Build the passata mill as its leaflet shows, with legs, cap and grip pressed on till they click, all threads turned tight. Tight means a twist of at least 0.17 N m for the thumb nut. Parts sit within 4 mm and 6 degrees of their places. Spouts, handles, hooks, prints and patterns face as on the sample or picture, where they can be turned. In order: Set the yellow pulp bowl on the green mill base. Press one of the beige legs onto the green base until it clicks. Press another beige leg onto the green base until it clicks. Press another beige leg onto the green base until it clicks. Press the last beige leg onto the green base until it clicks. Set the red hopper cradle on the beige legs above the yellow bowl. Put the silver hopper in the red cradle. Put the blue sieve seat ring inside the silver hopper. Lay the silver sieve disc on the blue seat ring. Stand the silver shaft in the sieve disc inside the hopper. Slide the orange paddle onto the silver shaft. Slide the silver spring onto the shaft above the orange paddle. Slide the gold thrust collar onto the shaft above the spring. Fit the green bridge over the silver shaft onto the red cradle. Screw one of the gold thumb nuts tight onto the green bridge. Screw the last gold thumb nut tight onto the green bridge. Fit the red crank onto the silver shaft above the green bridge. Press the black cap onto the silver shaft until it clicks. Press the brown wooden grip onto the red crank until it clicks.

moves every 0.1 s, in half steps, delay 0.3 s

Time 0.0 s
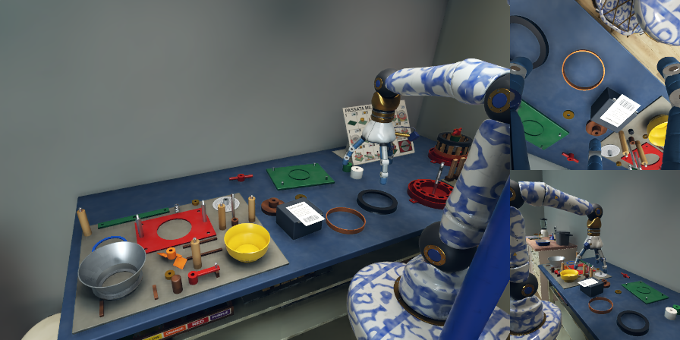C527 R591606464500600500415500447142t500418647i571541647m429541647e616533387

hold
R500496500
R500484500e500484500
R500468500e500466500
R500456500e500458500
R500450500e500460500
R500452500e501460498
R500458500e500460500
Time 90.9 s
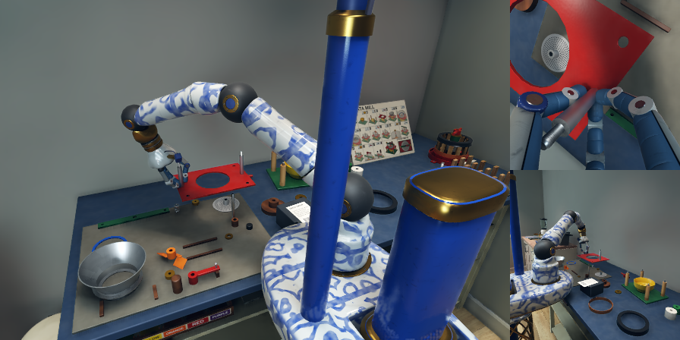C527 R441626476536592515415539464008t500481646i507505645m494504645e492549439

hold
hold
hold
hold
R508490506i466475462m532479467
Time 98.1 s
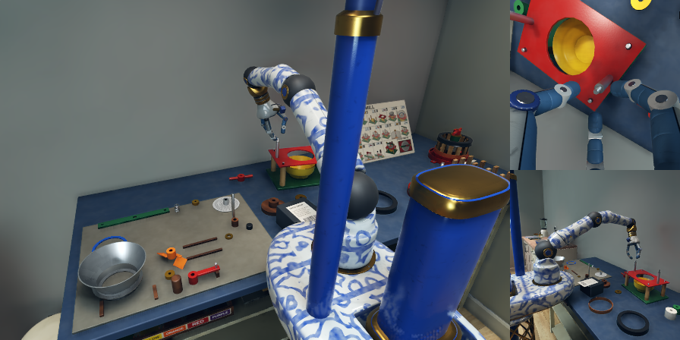C527 R524614554537592508410538478041t500472646i525514647m476514647e533551474

Rt500489500i509505500m490505500
Rt500484500i514508500m486508500
Rt500482500i516509500m484509500
Rt500482500i517510500m484510500
Rt500481500i517510500m483510500
Rt500482500i517510500m483510500
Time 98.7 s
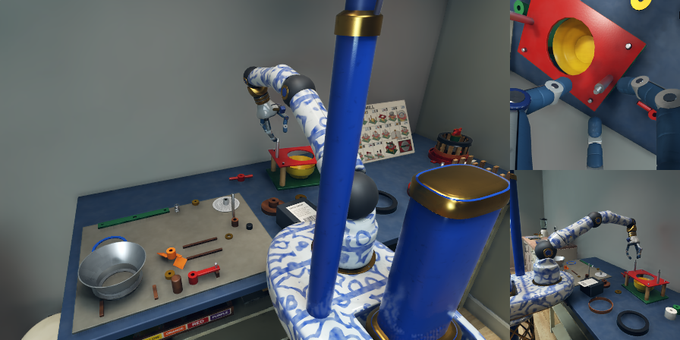C527 R524614554538592508410538478064t500460647i534520647m466520647e533551474

Rt500482500i516510500m483510500
Rt500484500i516510499m483510499
Rt500483499i516509498m484509498
Rt500483496i516509495m484509495
Rt500486496i504502498m496502498
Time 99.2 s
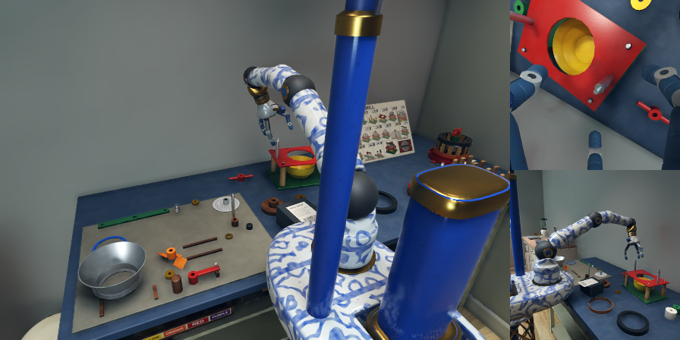C527 R524614554538592508410538478121t500432647i559534647m441534647e533551474

R490496488t500504501i496498501m504498501
R479492471499500502500t500503502i498499502m502499502
R463494450500500504500t500498499i506503498m495503498
R446498430499500506500t500488493i512507493m488507493
R436502418499500506500t500484489i515508489m485508489
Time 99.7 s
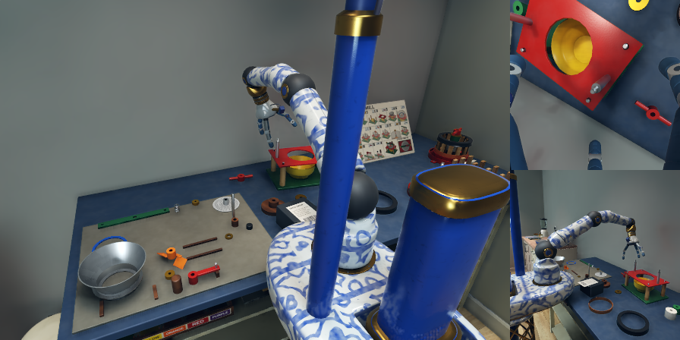C527 R523614552537592508410538478142t500416645i570541645m430541645e532550474

R434506417497500505500t500485489i514508489m486508489
R434508415496500507500m491505493
R434508415496500507500i505503496
R435508415496502507500t500499499
R433510416496502507500
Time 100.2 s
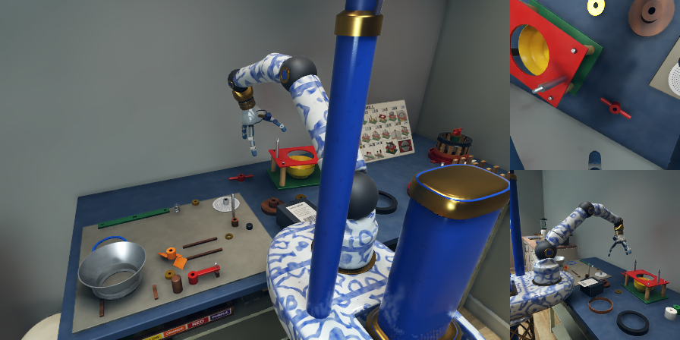C527 R507614532532594508408533477142t500400635i586549636m414549635e530537462

R434510417499500506500
R435510415499500506500
R435510415496500507500
R436512418496500507500
R434512417496500507500
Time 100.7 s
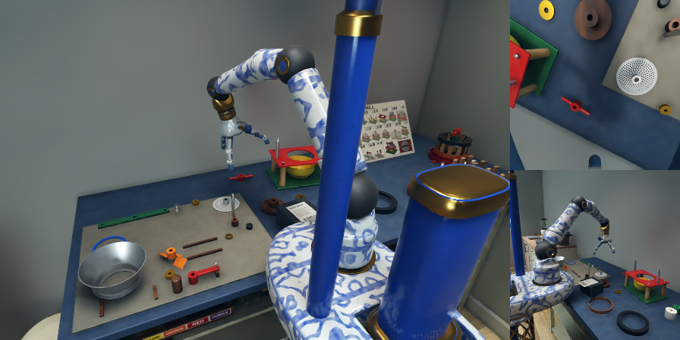C527 R488617508527596507406527478142t500398632i589551633m412551634e526530451

R434512415496500507500
R435512415498502508500
R435512415498502508500
R435512415497500505500
R436514418497500505500
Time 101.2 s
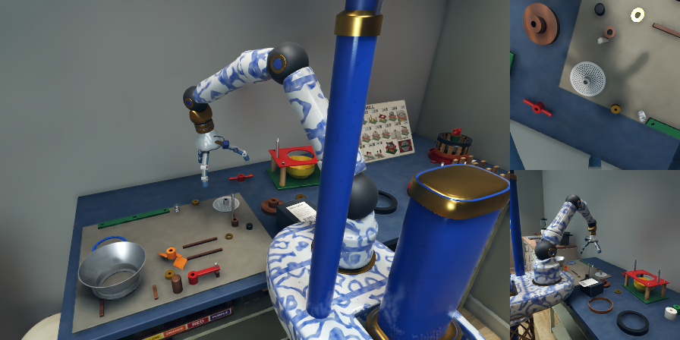C527 R470621485521598505405521478142t500398632i589551633m412551634e521528443

R434516417498500508500
R437514416498500508500
R437514416498500508500
R434514417496500507500
R434516417496500507500
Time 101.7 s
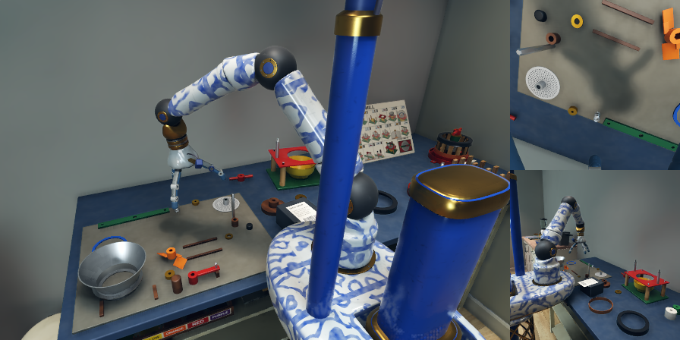C527 R451625461515599504404515478142t500398632i589551633m412551634e514529437

R434516417498500508500
R435516415498500508500
R437518416498500508500
R436518418498500508500
R436518418498500508500
